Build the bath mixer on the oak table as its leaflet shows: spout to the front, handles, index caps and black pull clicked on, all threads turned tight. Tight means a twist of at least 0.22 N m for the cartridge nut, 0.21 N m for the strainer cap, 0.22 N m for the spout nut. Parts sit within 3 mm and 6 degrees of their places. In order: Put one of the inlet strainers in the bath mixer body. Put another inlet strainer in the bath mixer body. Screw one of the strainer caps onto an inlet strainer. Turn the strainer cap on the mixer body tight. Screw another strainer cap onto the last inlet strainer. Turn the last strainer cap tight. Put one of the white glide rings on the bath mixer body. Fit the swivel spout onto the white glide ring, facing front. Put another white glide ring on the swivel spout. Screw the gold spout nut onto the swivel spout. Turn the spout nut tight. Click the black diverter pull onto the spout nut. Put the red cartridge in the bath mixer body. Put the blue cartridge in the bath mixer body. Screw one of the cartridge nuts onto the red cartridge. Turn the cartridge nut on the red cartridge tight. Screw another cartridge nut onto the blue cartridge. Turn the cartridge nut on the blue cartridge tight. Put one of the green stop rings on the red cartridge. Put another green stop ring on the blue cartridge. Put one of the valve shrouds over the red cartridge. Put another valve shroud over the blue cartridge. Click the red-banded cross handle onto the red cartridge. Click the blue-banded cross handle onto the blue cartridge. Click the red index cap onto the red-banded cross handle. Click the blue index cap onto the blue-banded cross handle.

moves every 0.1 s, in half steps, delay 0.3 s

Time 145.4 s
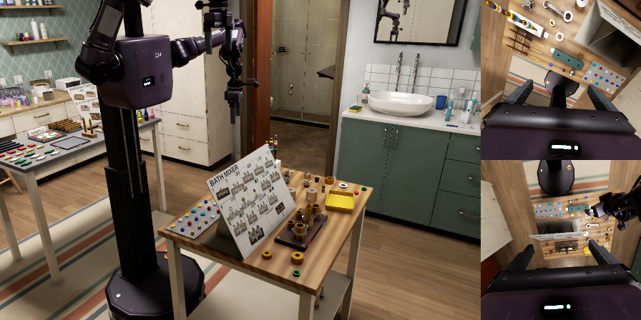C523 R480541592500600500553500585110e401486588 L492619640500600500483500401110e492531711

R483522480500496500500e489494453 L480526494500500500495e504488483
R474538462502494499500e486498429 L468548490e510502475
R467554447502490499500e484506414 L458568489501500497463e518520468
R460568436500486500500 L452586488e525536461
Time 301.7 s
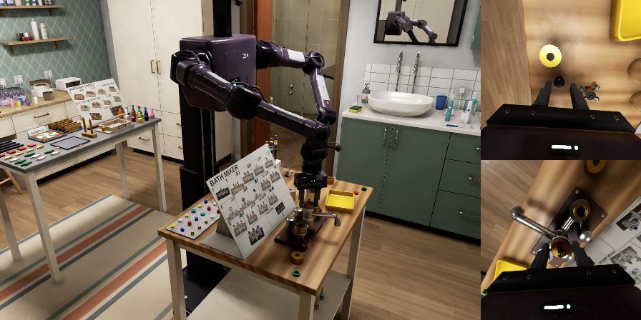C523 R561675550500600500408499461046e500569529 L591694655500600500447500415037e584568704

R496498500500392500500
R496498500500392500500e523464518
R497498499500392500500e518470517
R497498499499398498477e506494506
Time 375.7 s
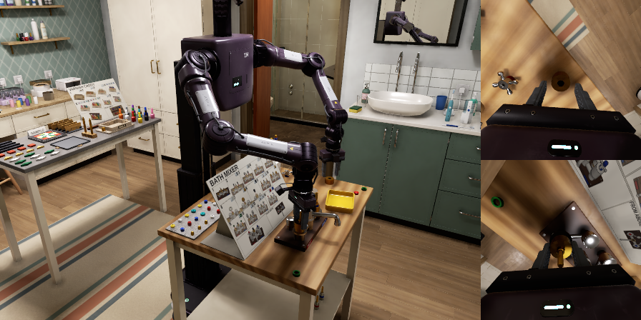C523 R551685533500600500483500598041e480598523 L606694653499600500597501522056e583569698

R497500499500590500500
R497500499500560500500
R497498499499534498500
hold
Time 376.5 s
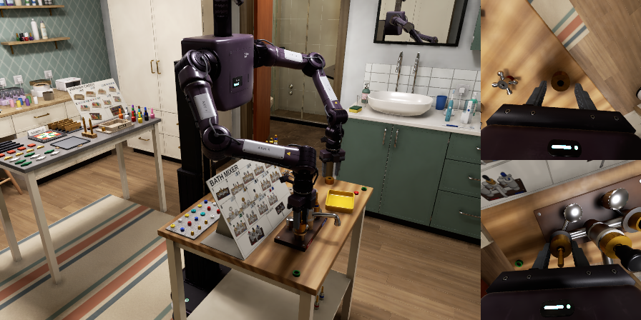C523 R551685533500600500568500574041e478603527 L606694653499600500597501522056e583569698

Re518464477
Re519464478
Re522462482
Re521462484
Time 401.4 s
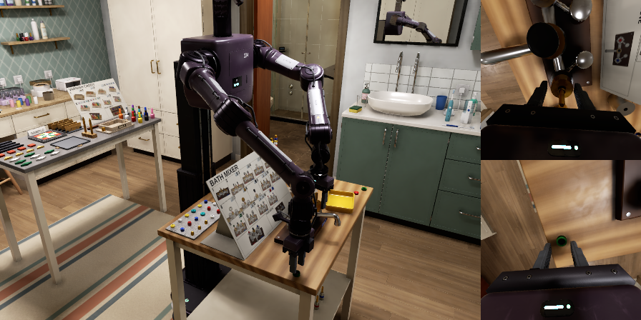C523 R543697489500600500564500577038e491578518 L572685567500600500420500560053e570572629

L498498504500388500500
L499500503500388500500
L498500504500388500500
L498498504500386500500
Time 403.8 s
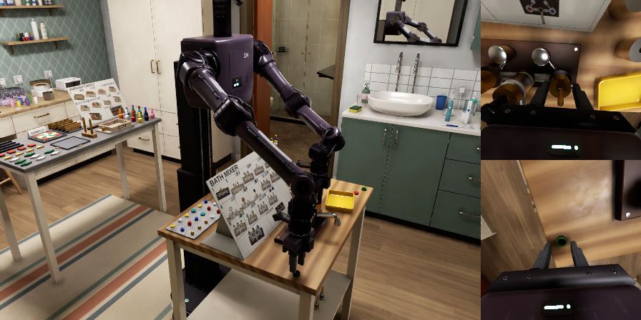C523 R543697489500600500564500577038e491578517 L572684567500600500556500583040e558603641

L500498504500612500500
L500498504500614500500
L501498506500614500500
L501498506500614500500
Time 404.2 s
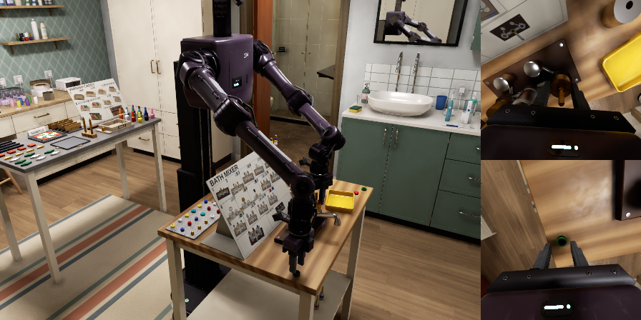C523 R542697489500600500564500577038e491578518 L571685567500600500592500539040e560600640

L501498506500614500500
L503498505500612500500
L503498505500612500500e511468484
L503498505499614498500
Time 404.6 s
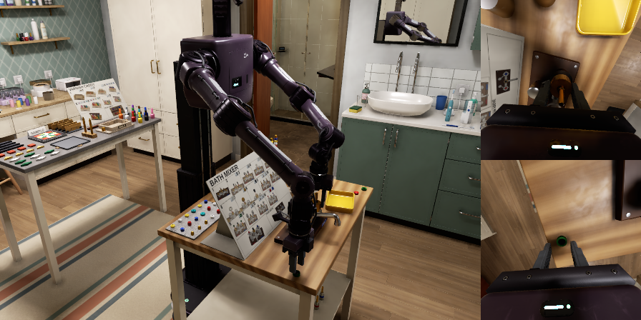C523 R542697489500600500564500577038e491578518 L571685567500600500583500444040e564595639

L505498504499614498500
L505498504499614498500
L504498502499614498500
L504498502499614498500
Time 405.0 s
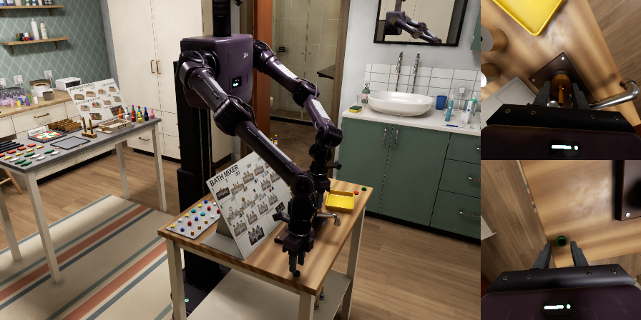C523 R542697489500600500564500577038e492578518 L571685567499600500511500401040e567589637

L504498502499614498500
L504498502499612498500
L504498502497612499500
L503498501497614499500
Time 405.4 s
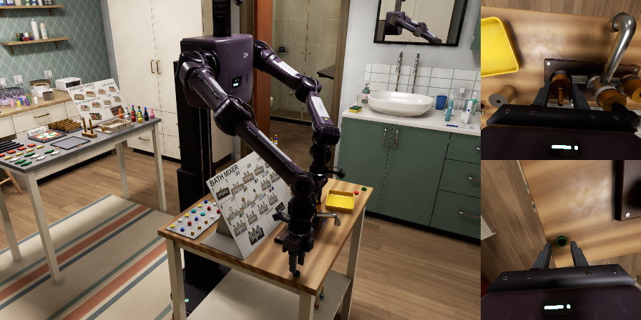C523 R542697489500600500564500577038e492578518 L571685567499600501430500428040e568583634

L503498501497616499500
L501498502499618498500
L502498503499620498500
L502498503500614500500
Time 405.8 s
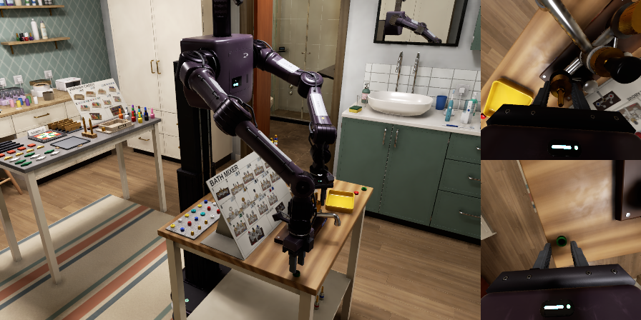C523 R543697489500600500564500577038e492578518 L571685567500600500400500505041e569578631

L503498505500588500500
L502498503500560500500
L501498502500534500500
hold
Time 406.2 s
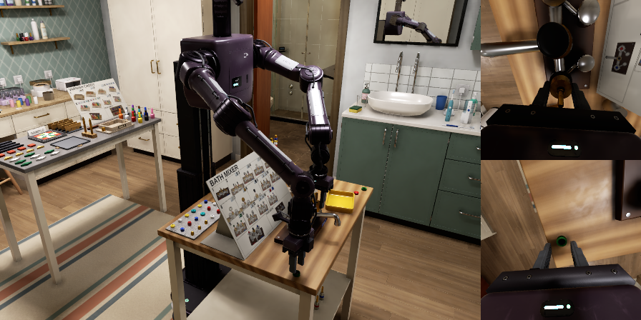C523 R542696489500600500564500577038e491578518 L572685567500600500432500574041e569572628

hold
R498510504499500498500 L498498501497502499513
R500524504
R500528504
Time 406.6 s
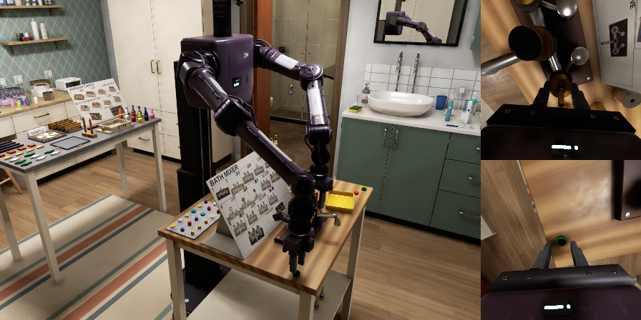C523 R543697489500600500564500577038e492578518 L572685567500600501443499582040e569571628

R499522506
R498510504 L498498504500502500500
hold
hold
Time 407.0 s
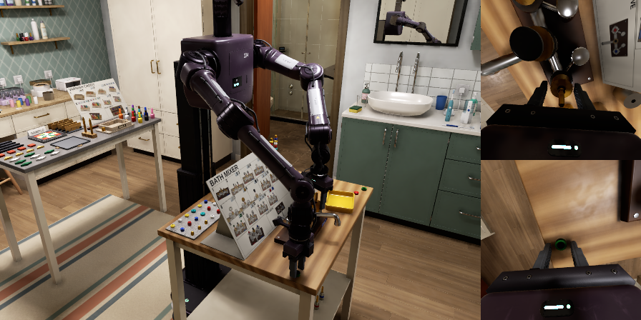C523 R543703489500600500564500577038e494583522 L572685567500600500444500583053e569570628

R496496505500500500480
hold
hold
hold
hold
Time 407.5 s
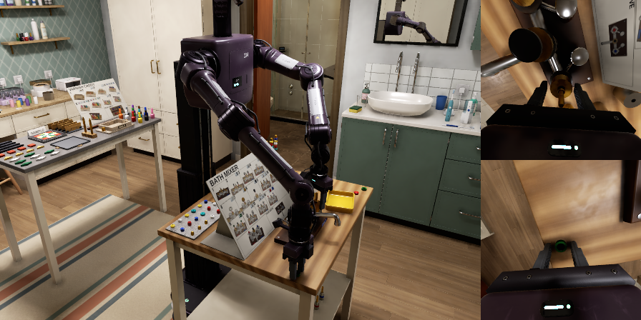C523 R543703489500600500564500577038e494584522 L572685567500600500444500583053e569570628

hold
hold
R497496502498500501495
hold
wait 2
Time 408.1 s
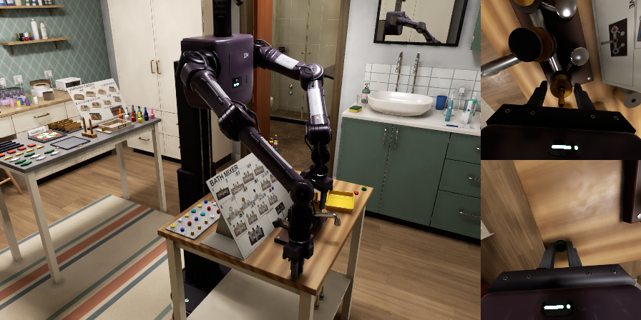C523 R543703490500600500564500577023e494584522 L572685567500600500444500583053e569570628

R497482507499496498500 L499484503
R498462508499492498500 L500470504
R499438517500482500500e487446468 L503464512500492500500
R502424534501470502500 L506464525500484500500
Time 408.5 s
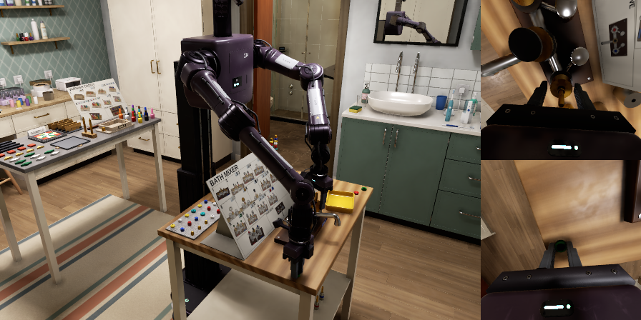C523 R543703489500600500563500577023e493583521 L572685567500600500444500583053e570570628

R507414557501458502500 L521472548500474500500
R512414580500450500500 L533484571500462500500
R516422596500444500500 L533496590500448500500e542492578
R517434603501444502500 L525502604500436500497
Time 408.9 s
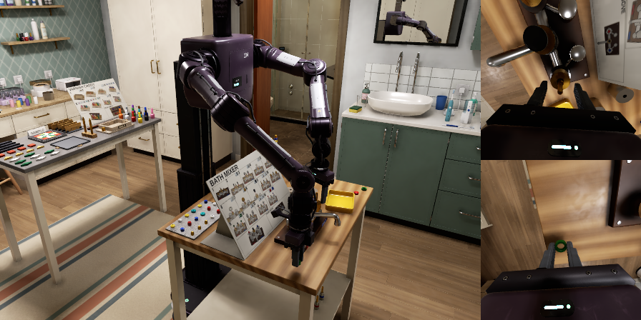C523 R544689494500600500548500588023e488568512 L573677570500600500437500578053e576565634

R517442603501448502500e529462508 L513504610500430500500
R517450598500454500500 L498504610500426500500
R513466584500466500500 L488504609500424500500
R510482565500480500500 L483504608500424500500
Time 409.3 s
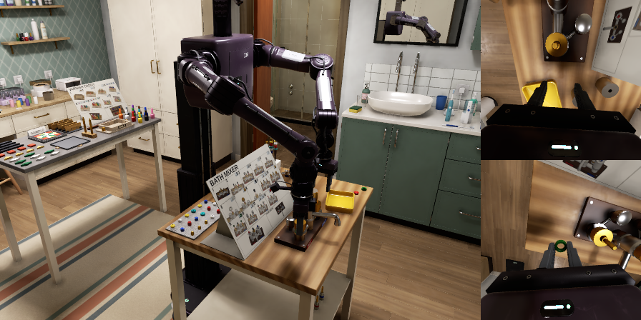C523 R548673515501600500508500600023e488557511 L580676591500600500410500544053e585564655

R506498539500490500500 L478504608500424500500
R503512519 L478504608500428500500
L477504606500434500500
R498502501 L478502601500442500500
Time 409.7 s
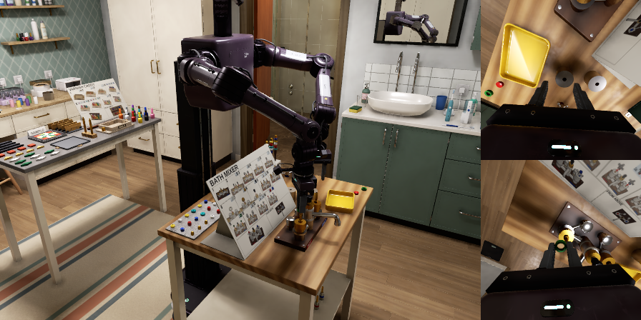C523 R551666532501600499485501599023e492554513 L577677615500600500401500487050e587567679

L480502585501456502500
L483502570501468502500
R497500499 L488502548500484500500e486492537
Re510496505 L493502530500494500500e493492519
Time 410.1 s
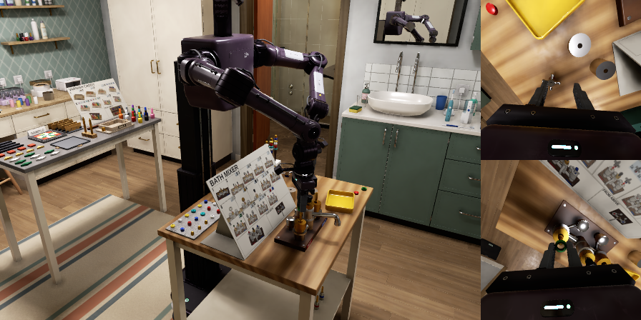C523 R551668533500600499485501599023e493555513 L573678638500600500418500442050e582567701

hold
L498498504
hold
L497498499
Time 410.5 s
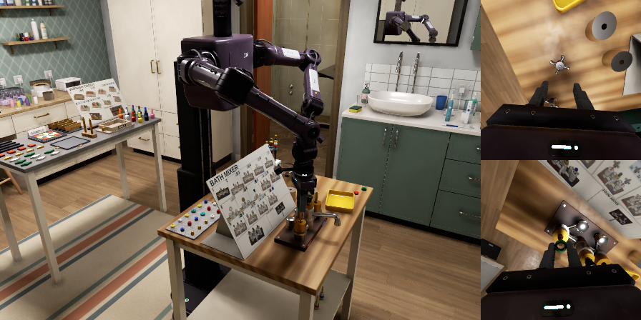C523 R551668533500600499485501599023e494554514 L571679648500600500426500433050e580565708

hold
hold
R497500499 L497500499
R498500497 L496500498
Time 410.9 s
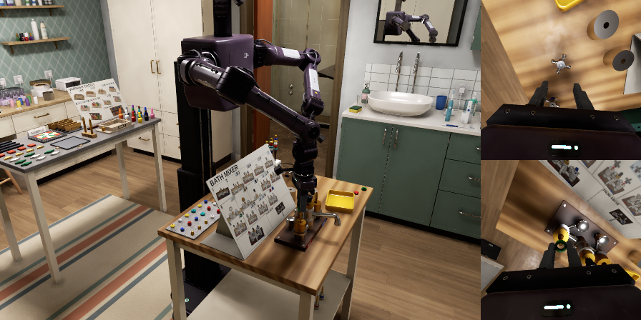C523 R551668533500600499485501599023e494554514 L571679648500600500425500433050e580565708

hold
L496498498
hold
hold
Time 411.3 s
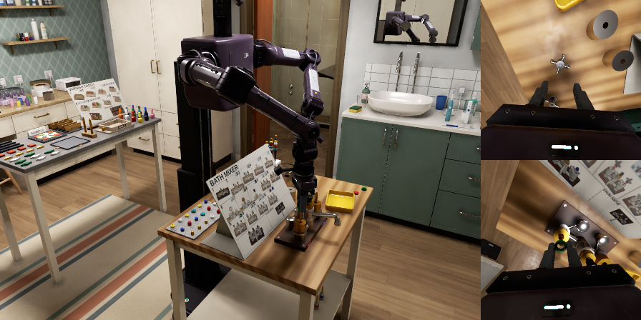C523 R551668532500600499485501599023e494555514 L571679647500600500425500433050e580566708

L498500501
R498500501
R498504501
R498506501
R498508501
R497510499
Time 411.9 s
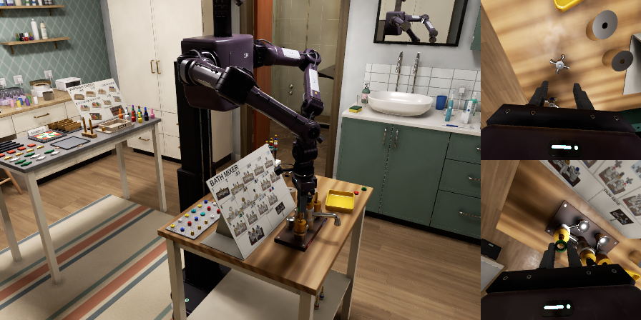C523 R551669532500600499485501599023e494555514 L571679647500600500425500433050e580566708

R497510499
R496510500
R497510502
R498508501
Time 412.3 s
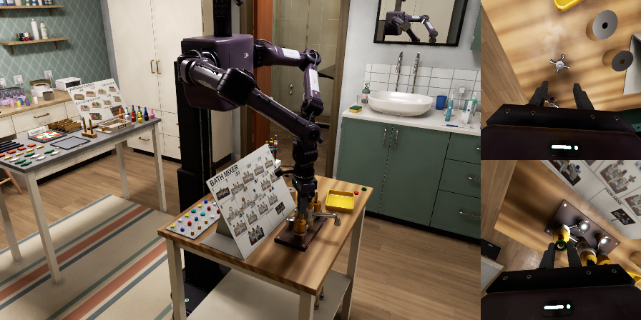C523 R551671532500600499485501599023e494556514 L571679647500600500425500433050e580566708

R497508499
R497510499
R498510501
R498510501
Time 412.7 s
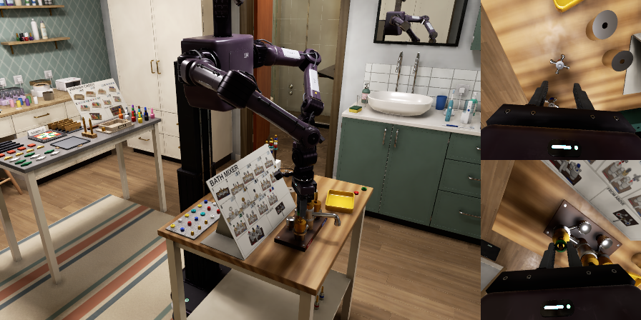C523 R551673533500600499485501599023e495558515 L571679647500600500425500433050e580566708

R497508499
R497508499
R497510499
R497510499
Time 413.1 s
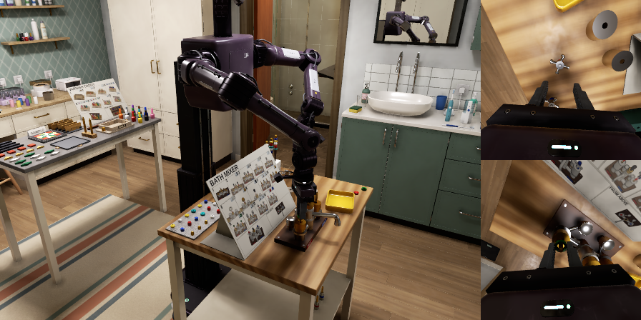C523 R551676533500600500485501599023e495559515 L571679647500600500425500433050e580566708

R498508501
R498508501
R498510501
R497510499
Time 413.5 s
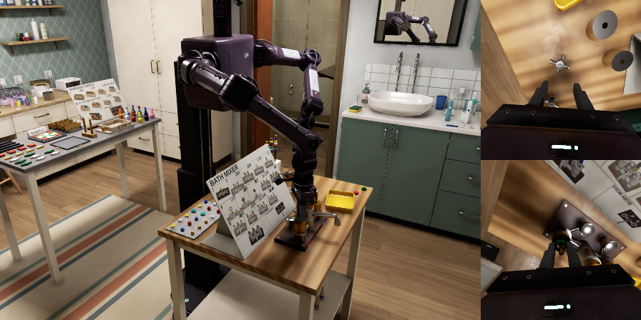C523 R551678532500600499485501599023e496561516 L571679647500600500425500433050e580566708

R497508499
hold
R497498499
hold
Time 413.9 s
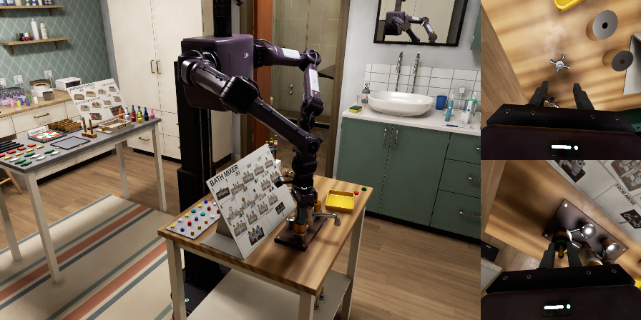C523 R551680532500600499485501599023e496562516 L571679647500600500425500433050e580566708

hold
hold
hold
hold
R497498499500500500513
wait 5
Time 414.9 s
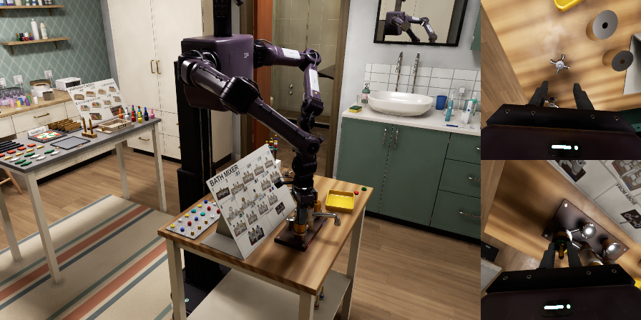C523 R551681532500600500485500599023e496562516 L571679647500600500425500433050e580566708

hold
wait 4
R496488500
R493474500
R476460496
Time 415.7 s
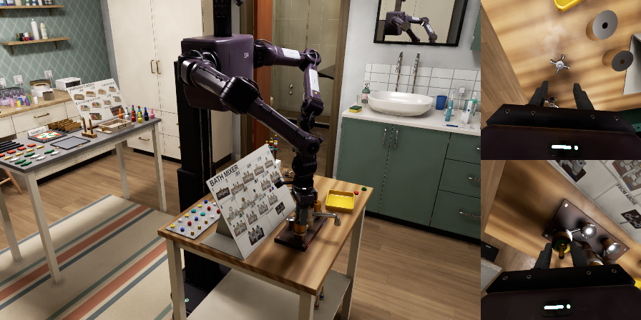C523 R551680532500600500485501599036e496562516 L571679647500600500425500433050e580566708

R453452489e448482469
R426448483e421482460
R405446477e410474462
R397448475e402470467
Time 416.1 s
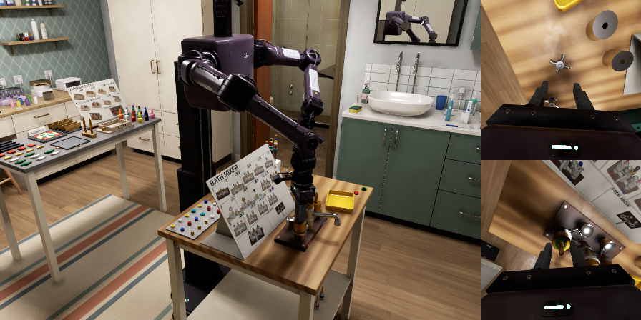C523 R548674532500600499485501599036e489558512 L571679647500600500425499433050e580566708

R394452474
R394454477501500502500e382496485
R394454477
R392454475
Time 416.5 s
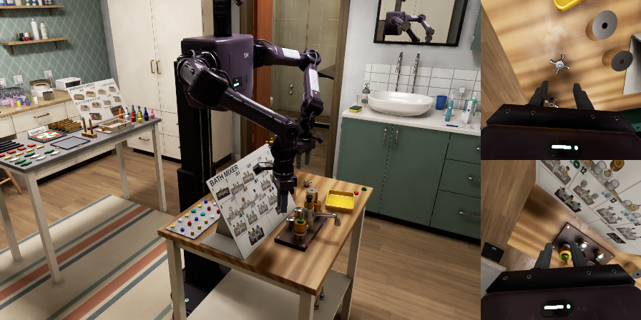C523 R531664527501600499485501599036e472553505 L571679647500600500425500433050e580566708

R394452474
R392452475
R394452477
R396454478
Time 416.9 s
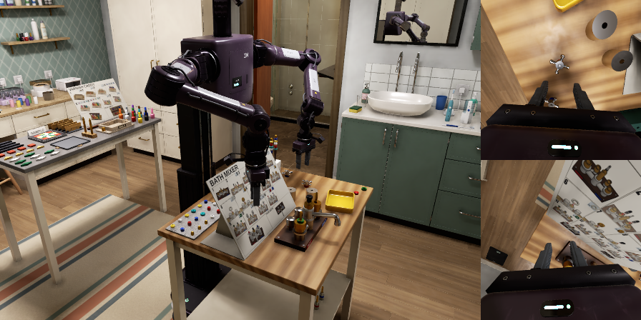C523 R504652521501600500485500599036e434553506 L571679647500600500425500433050e580566708

R395454476e395514573
R394454474e409486576
R394454477e424460578 Le501502497
R407458480e443450571
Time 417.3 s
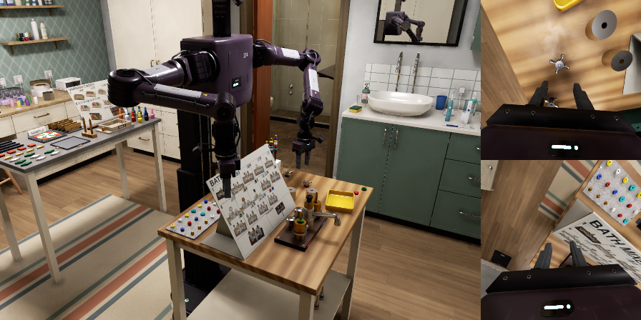C523 R481642516501600500485500599036e406557522 L570679647500600500425500433050e580566707

R424464484e462454559
R445474487e475464544
R464484492e487480525
R483490496e495488510
